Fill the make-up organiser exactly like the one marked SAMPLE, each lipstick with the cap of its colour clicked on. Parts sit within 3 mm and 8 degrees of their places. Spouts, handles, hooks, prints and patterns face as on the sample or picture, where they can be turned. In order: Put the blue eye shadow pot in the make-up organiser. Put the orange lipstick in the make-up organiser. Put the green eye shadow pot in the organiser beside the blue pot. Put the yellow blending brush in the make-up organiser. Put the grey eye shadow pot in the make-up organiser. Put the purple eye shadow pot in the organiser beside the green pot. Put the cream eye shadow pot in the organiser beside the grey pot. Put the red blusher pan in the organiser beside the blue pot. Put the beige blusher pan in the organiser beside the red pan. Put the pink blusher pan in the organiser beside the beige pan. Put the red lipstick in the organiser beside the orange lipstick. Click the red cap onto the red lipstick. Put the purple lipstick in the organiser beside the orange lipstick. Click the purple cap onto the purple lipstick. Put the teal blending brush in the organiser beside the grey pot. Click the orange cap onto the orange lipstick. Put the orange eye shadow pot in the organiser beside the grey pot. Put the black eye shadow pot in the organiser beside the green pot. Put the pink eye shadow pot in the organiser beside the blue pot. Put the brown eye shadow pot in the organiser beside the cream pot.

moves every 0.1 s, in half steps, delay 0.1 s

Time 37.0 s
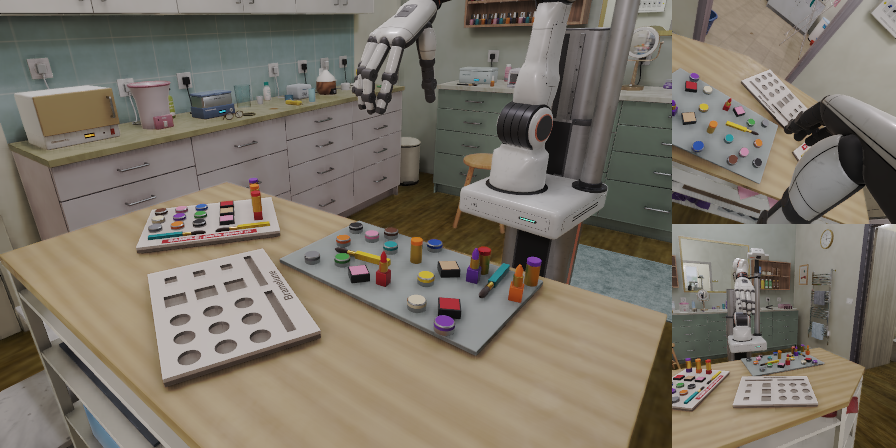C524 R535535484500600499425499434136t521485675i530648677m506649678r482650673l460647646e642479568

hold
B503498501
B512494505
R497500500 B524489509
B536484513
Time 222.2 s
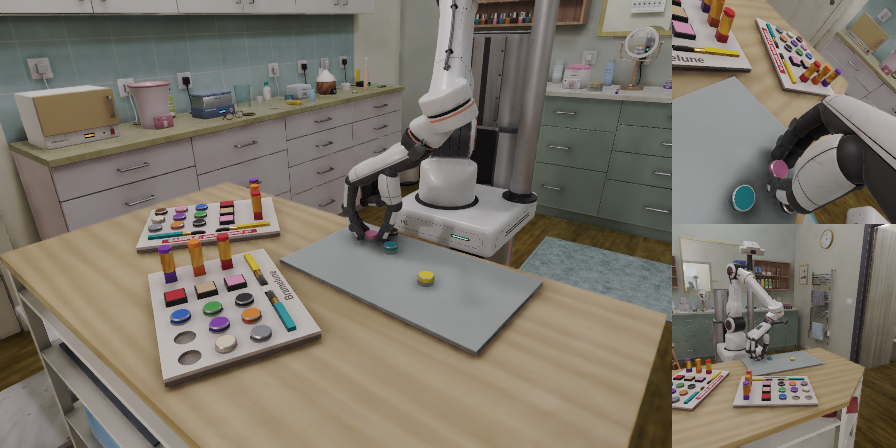C524 R516597458500600500413500549022t521545677i534589678m509589678r486557592l470556583e571477530

R499498501r500500496l501501496
R499490501r500500496
R497478500r500501496l500501497
R489460491500498500500r499501496l500501497
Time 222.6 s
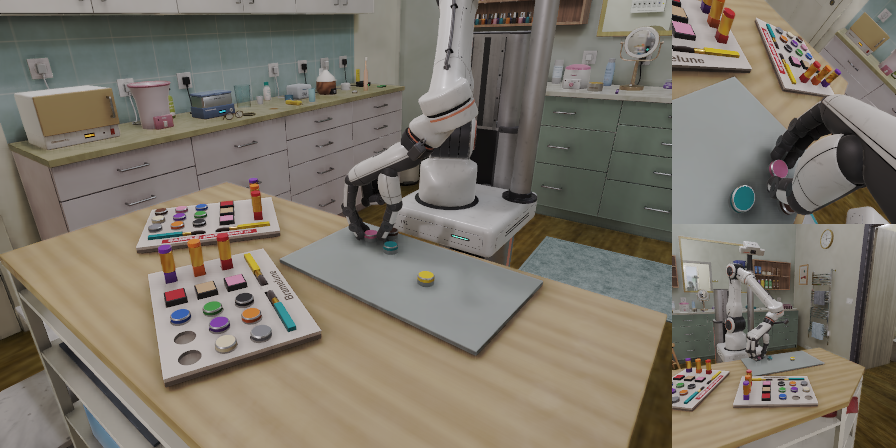C524 R516597458500600500413500548021t521546676i534588678m509588678r486557586l470557578e571477530

R478448479500496500500
R462450461500494500500r499501497l500501497
R448458445500492500500
R438474434500490500500
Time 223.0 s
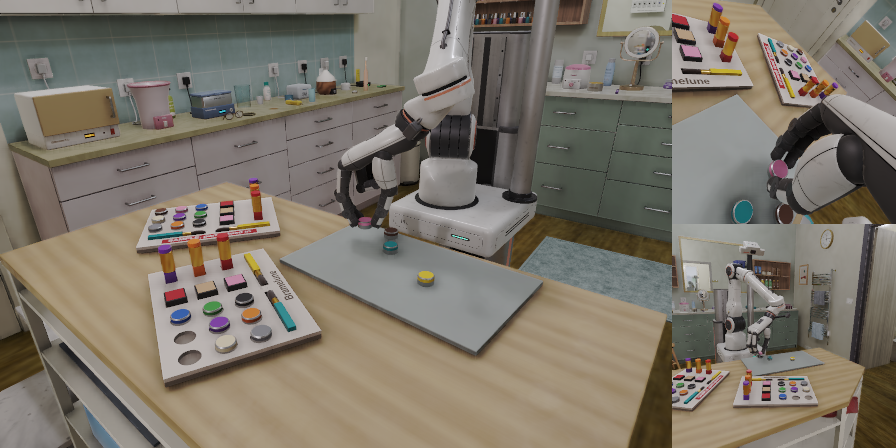C524 R511587454500600500411500546021t521545676i534588678m509588678r486558582l469558575e571477531

R434488433500488500500r500502498l500501499
R432496430499488501500
R432500430499488501500
R433500428499488501500
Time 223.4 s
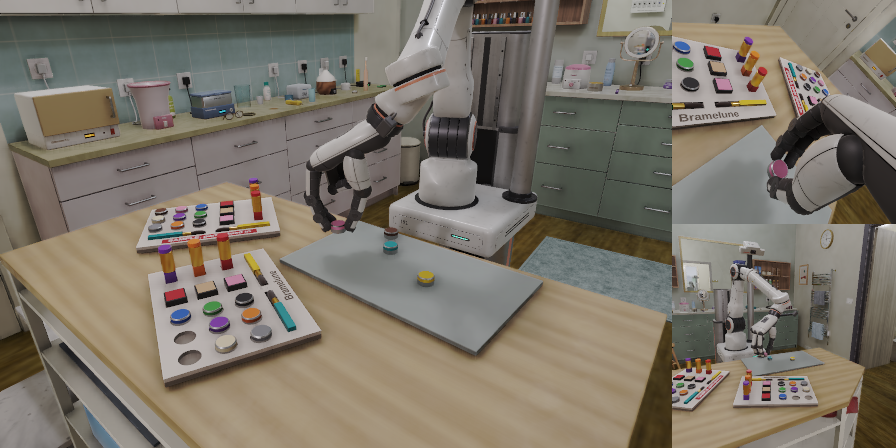C524 R497583439501600501408500539021t521545676i534588678m509588678r486560580l469560573e565479518

R433500428497488503500
R433498431497488503500
R433498431497488503500
R432500430496488501500
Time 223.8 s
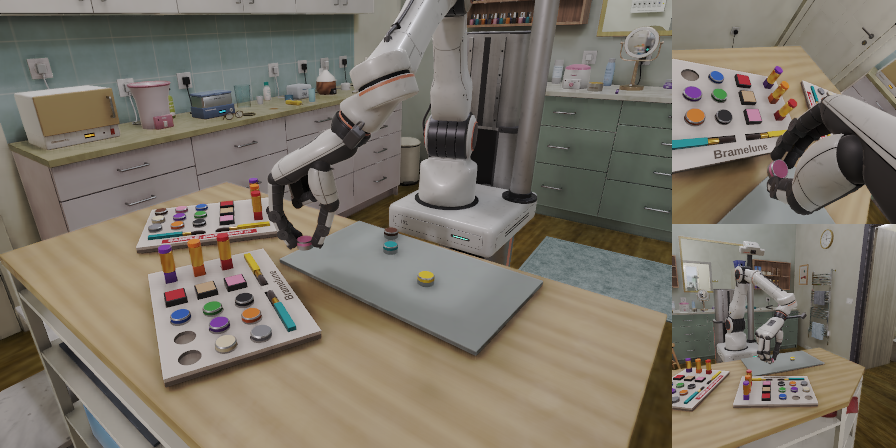C524 R483583423501600501405500530021t521545676i534588678m509588678r486560580l469560573e558484504

R433500428496488501500
R433498428497488503500
R434500430497488503500
R434504430497490503500
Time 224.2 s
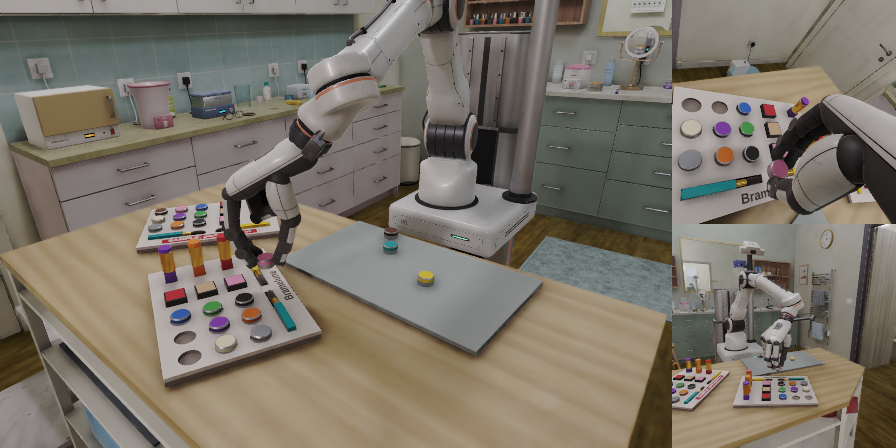C524 R468583407501600501402501521021t521545676i534588678m509588678r486560580l469560573e549493492

R432510430497490503500
R433522428497488503500
R436534431496488501500
R445538442496490501500
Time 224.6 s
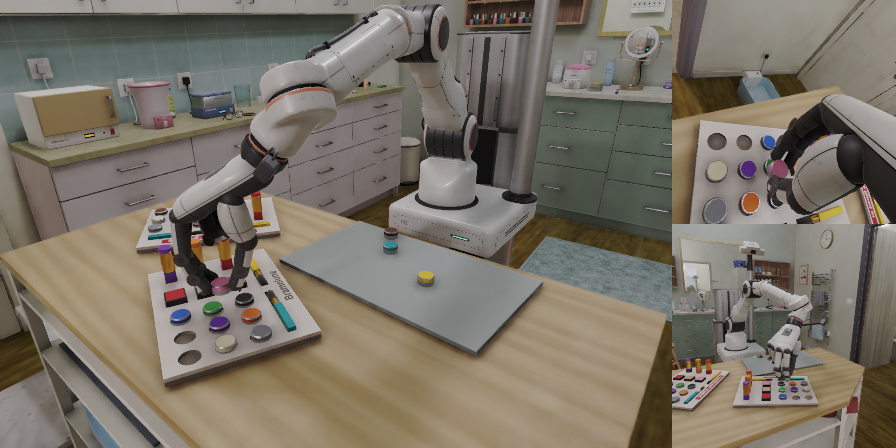C524 R453585391501600501401500513021t521545676i534588678m509588678r486560580l469560573e539507479

R456536454497492503500
R472526469497494503500
R487518485
R495506497
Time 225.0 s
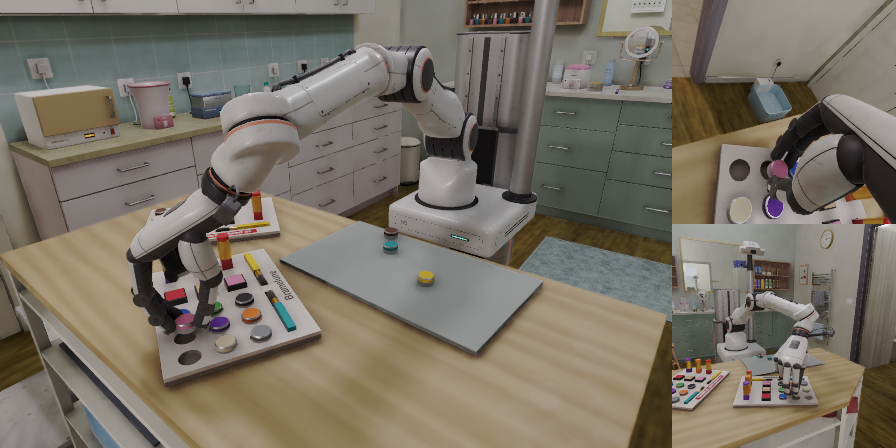C524 R443593381501600501400501507021t521545676i534588678m509588678r486560580l469560573e531523470

Rt502512497r500502499
R500498500
hold
hold
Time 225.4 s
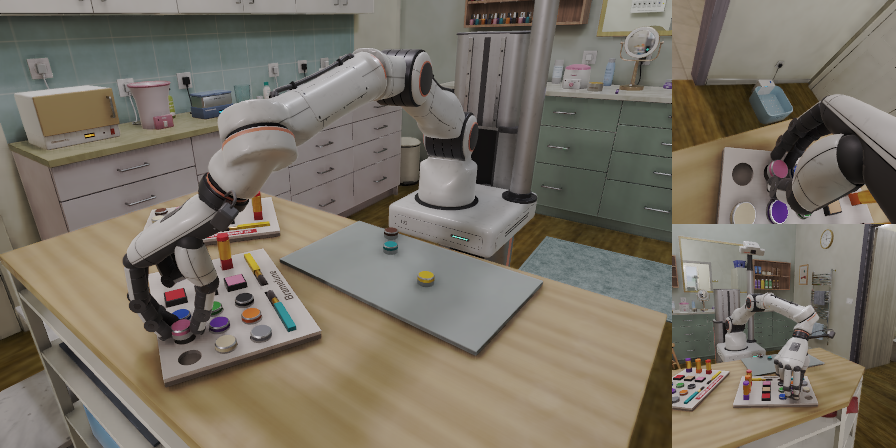C524 R442594380500600500400500507021t522545676i534588678m509588678r486561579l469560572e531523470

R503500503
R504502502
R503502500
R501504501
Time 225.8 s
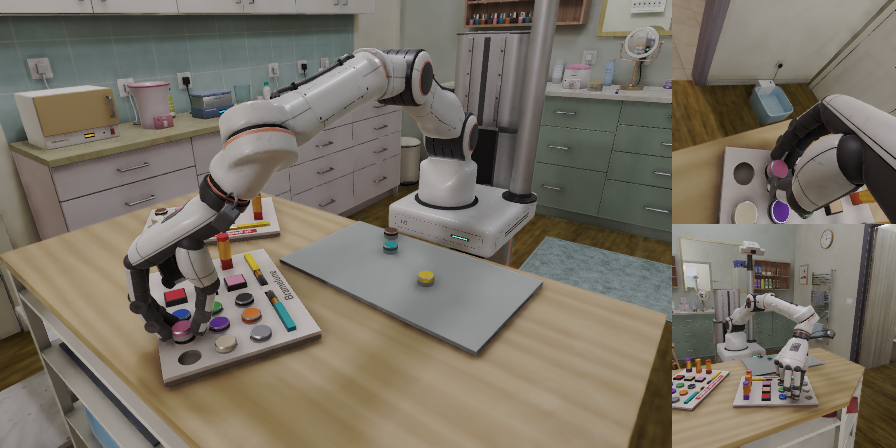C524 R442594380500600500400500507021t522545676i534588678m509588678r486561579l469560572e531523470

hold
R501502504t501509498i499494498m499496499
Rt500503499i500498499m500499499
R501500501t500499500i500501500m500501500
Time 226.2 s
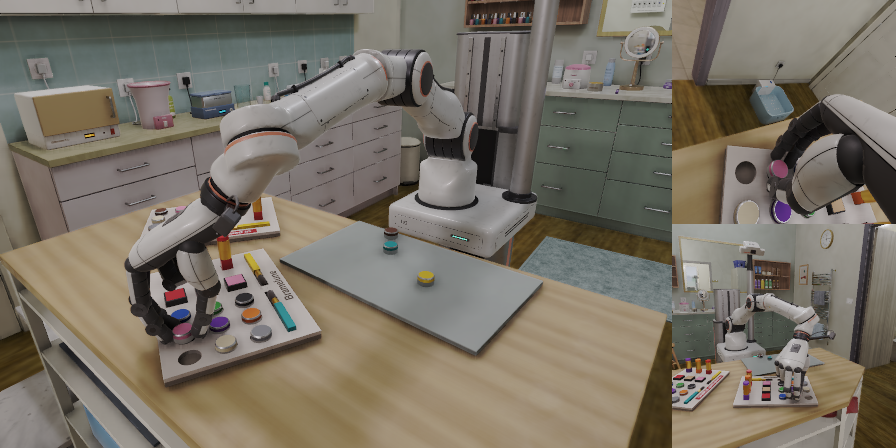C524 R443595380500600500400500507021t522545676i534588678m509588678r486561579l469560572e531523470

Rt500499500i500501500m501502500
Rt500498500i500502500m500502500
Rt500497500i500502500m500502500
Rt500496500i500504500m500503500
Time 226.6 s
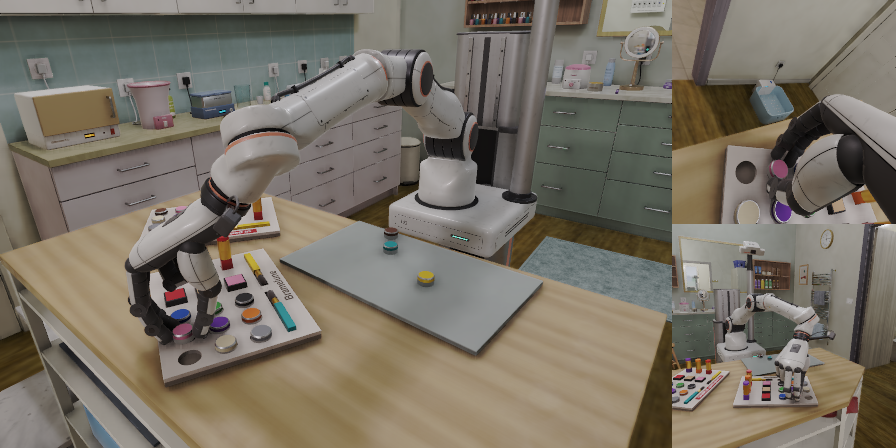C524 R443596380500600500400500507025t521544676i534590678m509590678r486561579l469560572e531523470

R500492503t501496500
R503484506t501496500i500503500m500501500
R513478515t500499500r500498503l501498503
R528478528t500499500m500501500r500498505l500498504
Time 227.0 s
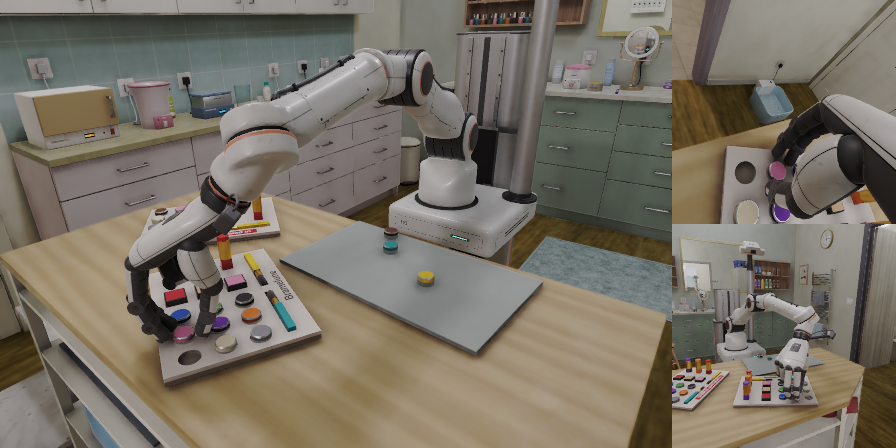C524 R443594380500600500400500507033t522539676i534594678m509593678r486561579l469560572e531523470

R543484545t499500500r500497510l501497508
R556492557500502500500i499500500l500499505
R566496567r500500505l500500504
R571496573501502499500r500500503l501500502
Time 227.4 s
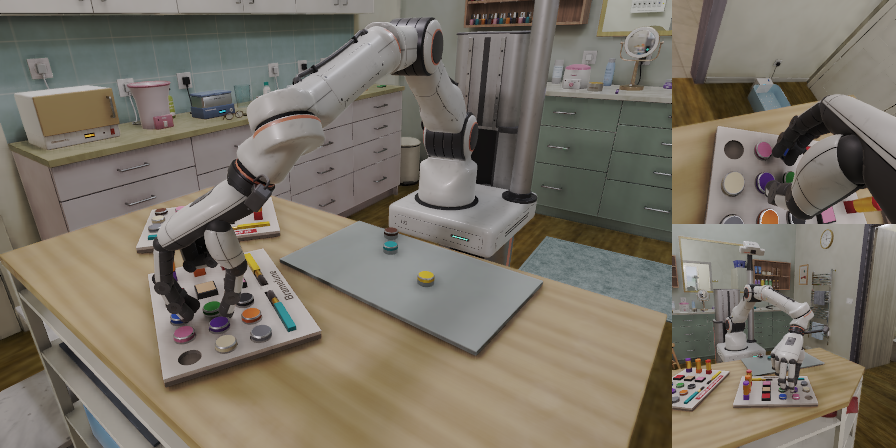C524 R452592388500600499400500507034t521539676i534594678m509594678r486558588l469556580e538508478

R574498576501504499500r500500503l501500502
R577498576l501500502
R577498576r500499502l500500502
R575498578503502497500r500499502l500499502
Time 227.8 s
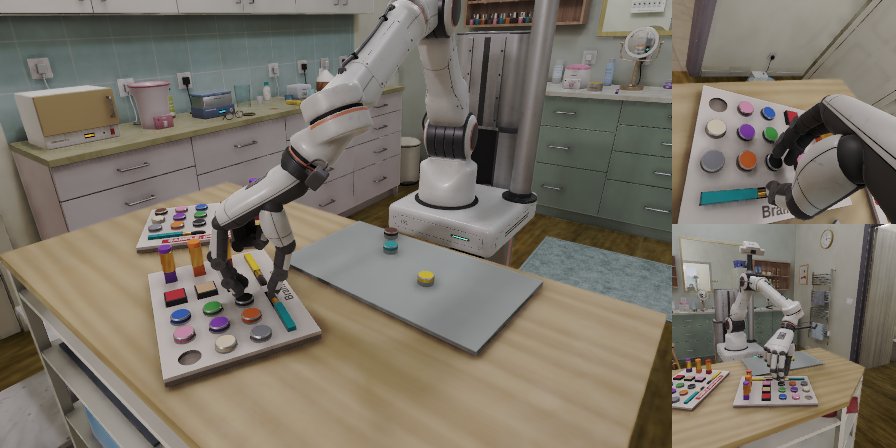C524 R468592404499600499400499509034t521539676i533594678m509594678r486558592l469557583e549493492

R574500576503504497500
R574498573l501499501
R575498575
R574498576501502499500
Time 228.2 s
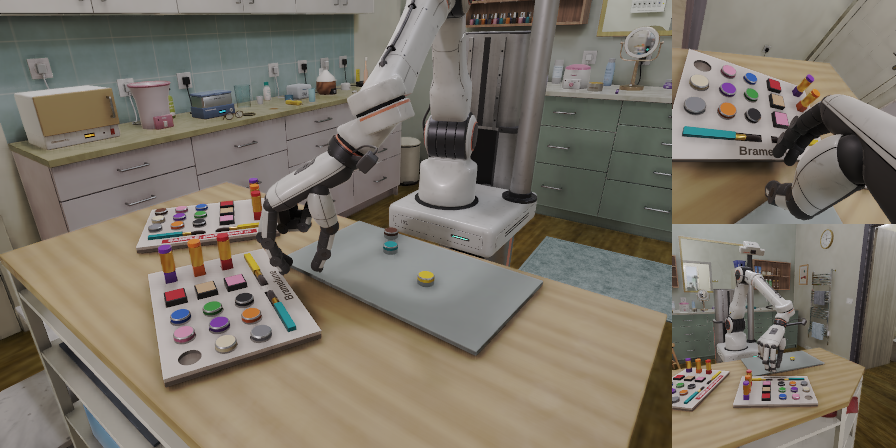C524 R484592420499600499401500511034t521539676i533594678m509594678r486557594l469555585e559483506

R574498576501504499500
R574498573
R575498575503502497500
R574498576
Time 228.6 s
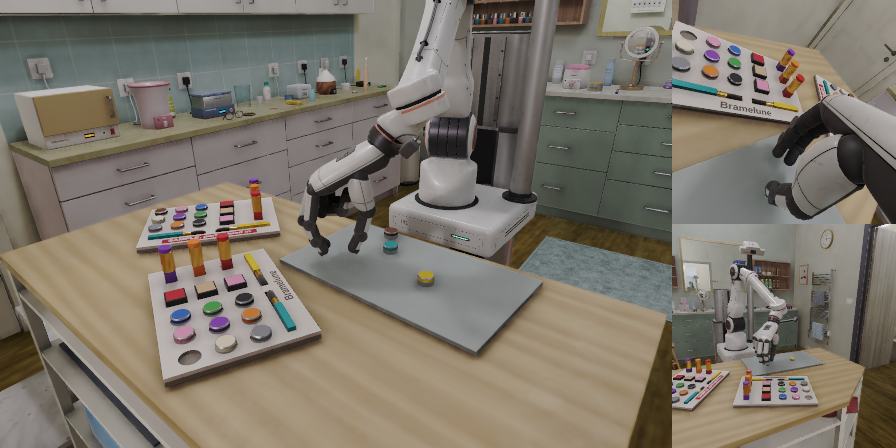C524 R501592437499600498401499513034t521539676i533594678m509594678r486557594l470555585e568478523

R574498573503502497500
R574498573503504497500
R566498564
R555500555
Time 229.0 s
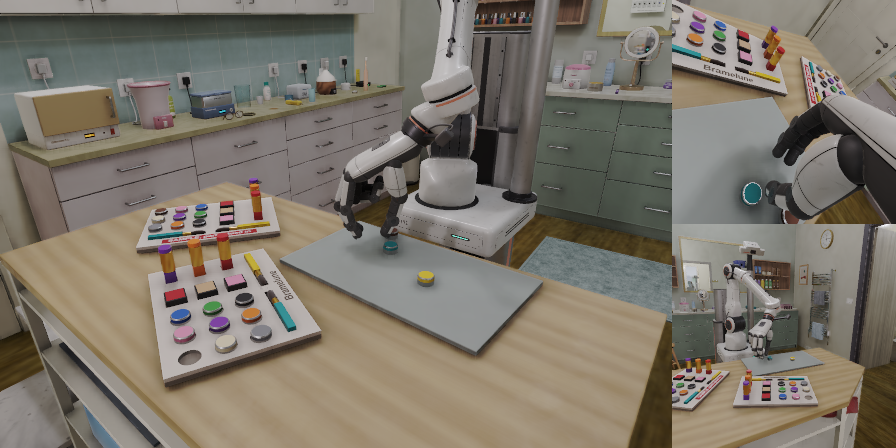C524 R517592453499600499401499514034t521539676i533594678m509594678r486557594l470555585e574477541

R536500537
R520498519
R508498506
hold
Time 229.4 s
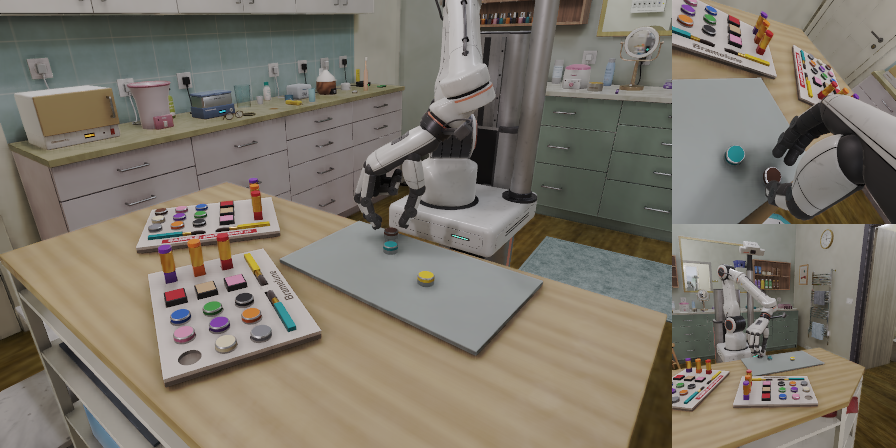C524 R526592462499600499401499515034t521539676i533594678m509594678r486557594l470555585e575479551

hold
R500506500501502499500
R500514500
R500520500
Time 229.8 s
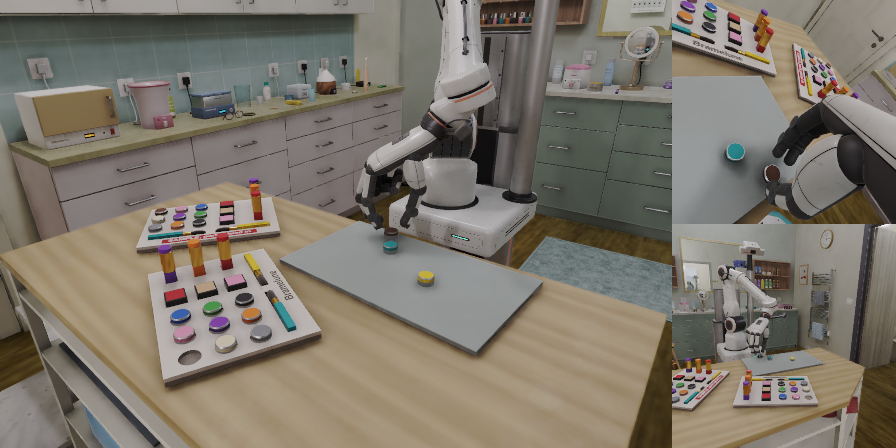C524 R527593462500600500401500515034t521539676i533594678m509594678r486557594l470555585e575479550

R501520501t500502500i500497500m500497500
R501514501t500507500i500495500m500495500
R500506500t500509500i500495500
R497502500t500503500i500495500m500495500
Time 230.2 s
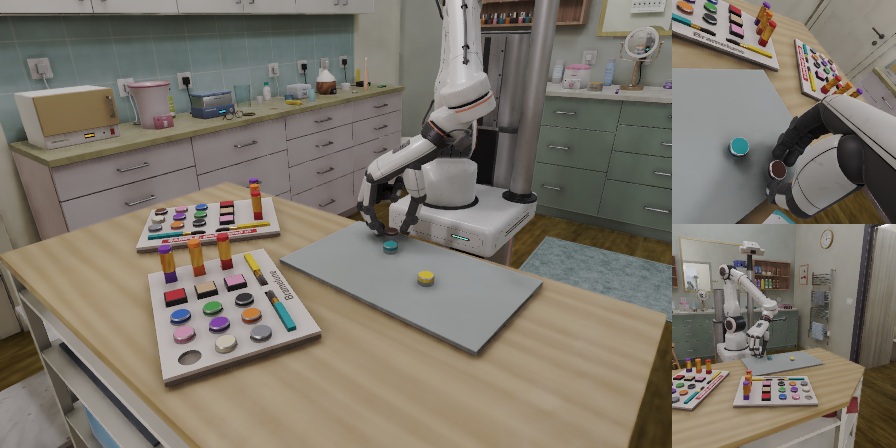C524 R527597462500600501401500516029t521541676i533591678m509591678r486557594l470555585e574478548

Rt500499500i500499500m500499500
Rt501504499i500498499m499498499r500500499l500500499
Rt501510497i500497498m499497498r500500496l501500496
Rt501511497i499496498
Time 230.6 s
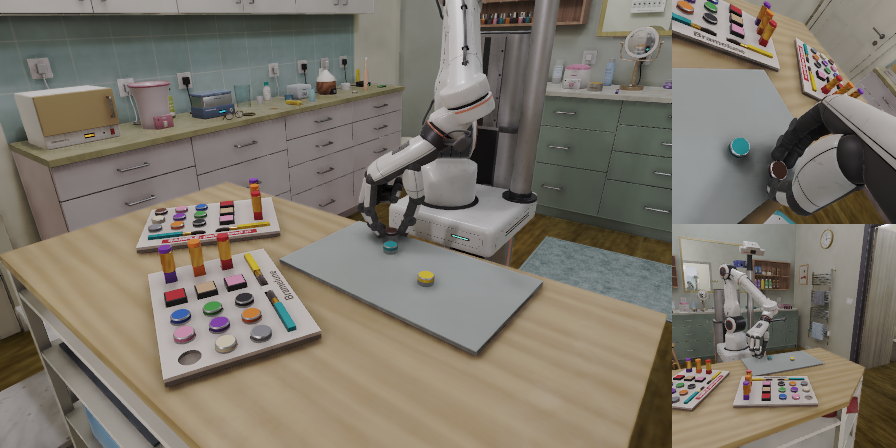C524 R527597462500600500401500516024t521543677i534589678m509588678r486557594l470555585e574478547

Ri499495499m500496499r500500496l501501496
R501498501t501509498i499494499r500500496l501501496
R500490500r500500496
R496478498r499501496l500501497
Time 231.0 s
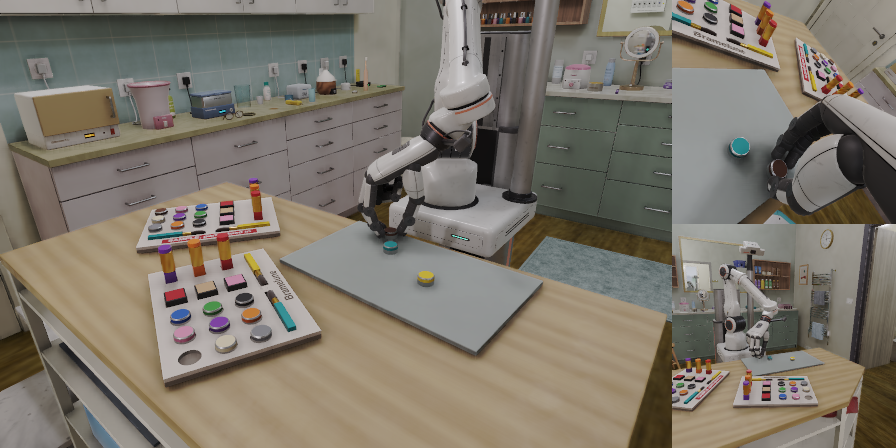C524 R527597462500600500401500516021t521546676i534589678m509588678r486557588l470556579e574478547

R484466485500494500500t501510497i499494498m500496498r499501496l500501497
R472462469500488500500r500501496l500501497
R456474448500480500500r500501496l500501497
R441488432500474500500
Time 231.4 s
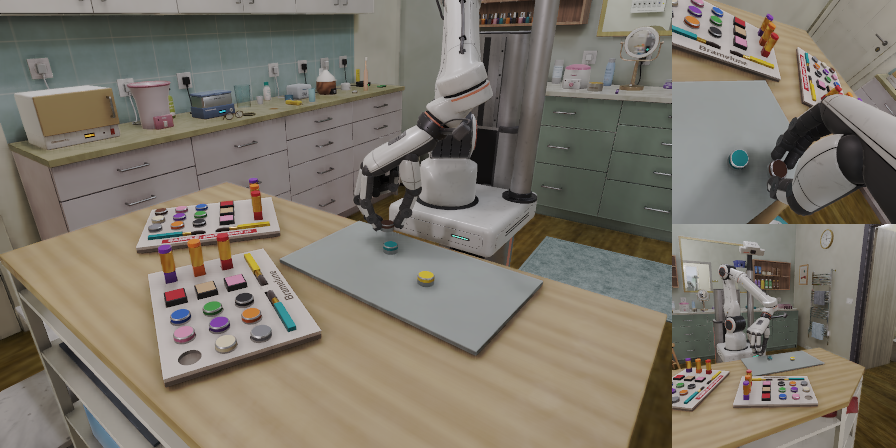C524 R524591458500600500401500511021t521546676i534589678m509588677r486557583l470558575e575478548

R433496423500470500500r499502498l500501498
R429498421499470501500
R426498418497468503500
R429500418496468501500r500502499
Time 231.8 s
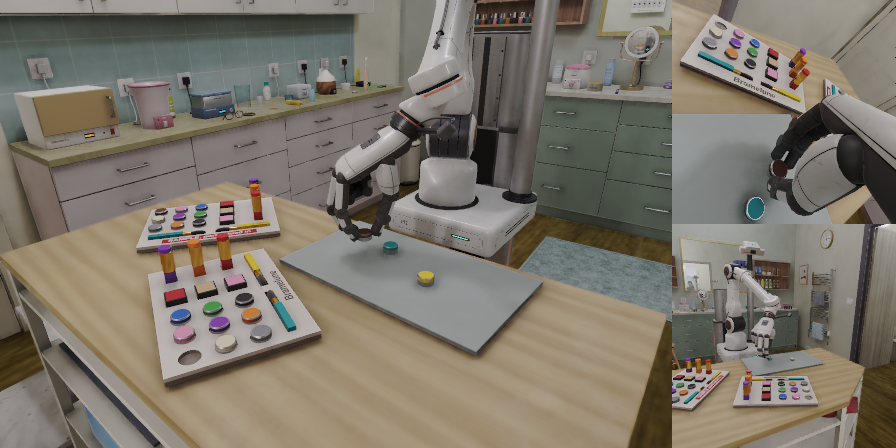C524 R510589442501600502401501490021t521546676i534589678m509588677r486559580l469559573e572477535

R429500418496470501500
R431498420497470503500
R429498418497468503500
R429498418496468501500
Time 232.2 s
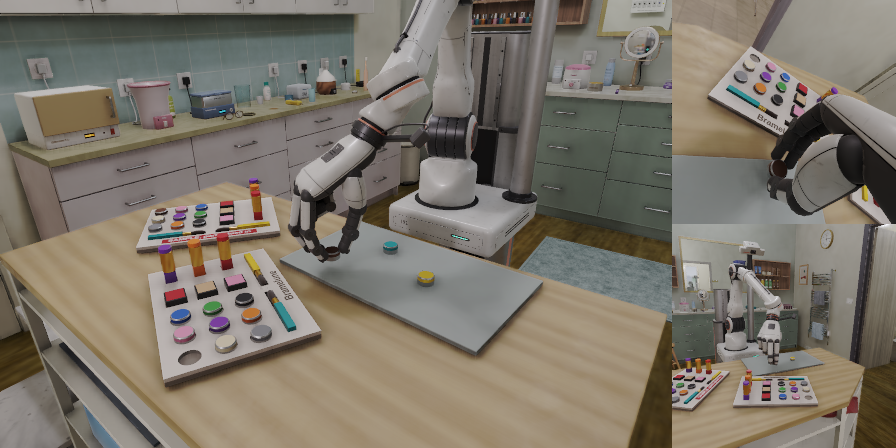C524 R494589424501600502406502467021t521546676i534589678m509588677r486561580l469559572e565479521

R428498420496470501500
R429498421494470503500
R431498420496468501500
R429498418496468501500
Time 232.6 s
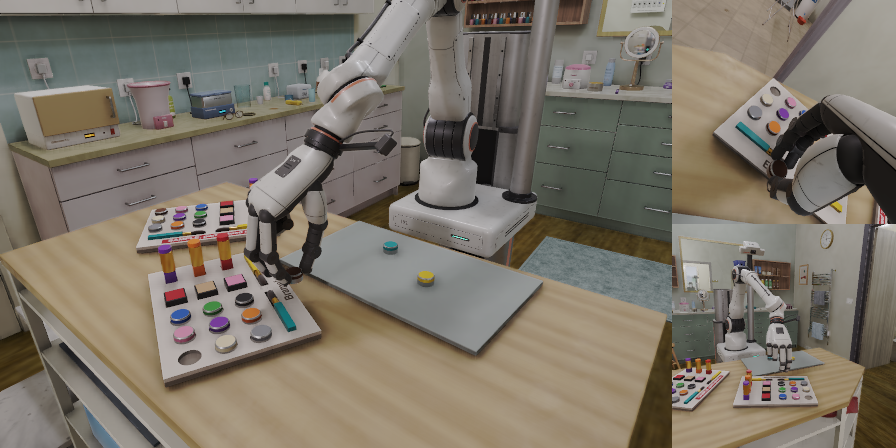C524 R478589406501600502416502445021t521546676i534589678m509588677r486561580l469559572e554484507

R429498418496470501500
R429498421496470501500
R431500420496470501500
R432506421496470501500
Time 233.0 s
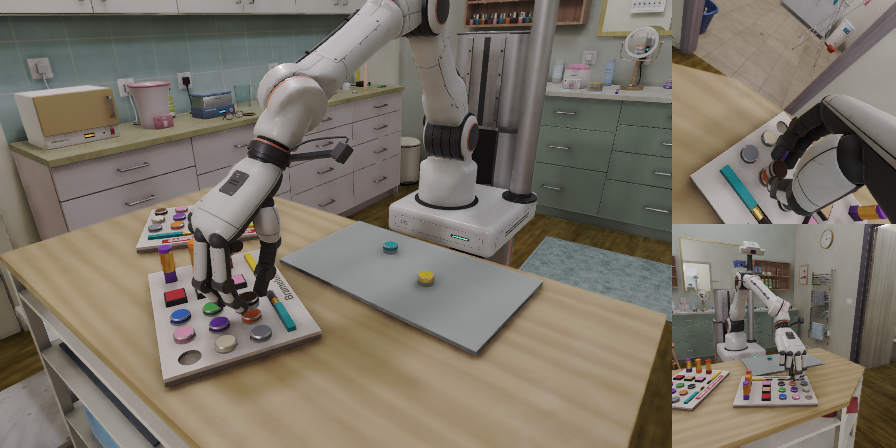C524 R463589388501600502432502427021t521546676i534589678m509588677r486561580l469559572e541495493

R440514430494472500500
R449520441494478500500
R467520460496486501500
R483514478496492501500
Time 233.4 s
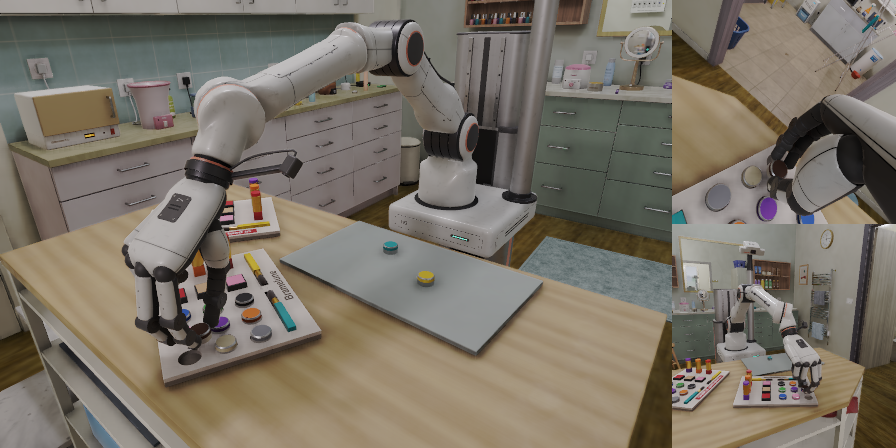C524 R449591372501600502448502414021t521546676i534589678m509588677r486561580l469559572e527513481

R495504491
hold
hold
hold
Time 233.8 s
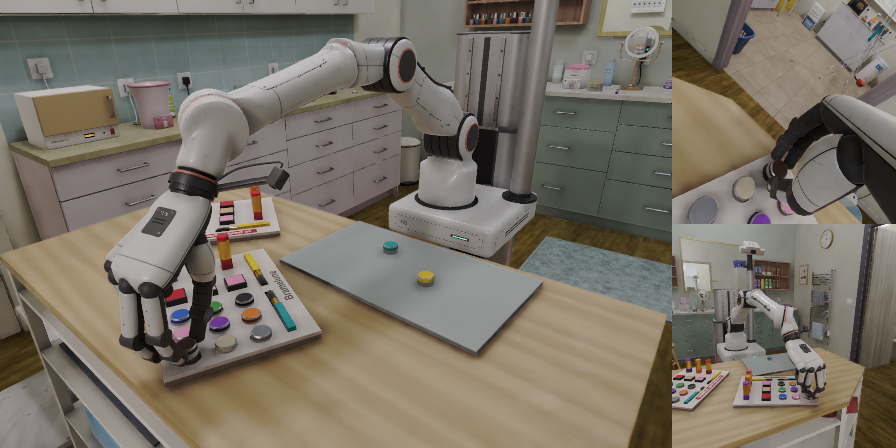C524 R446593369500600501452501413021t521546676i534589678m509588677r486561580l469559572e524518479

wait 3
R501496501
Ri499493499l500501500
hold
hold
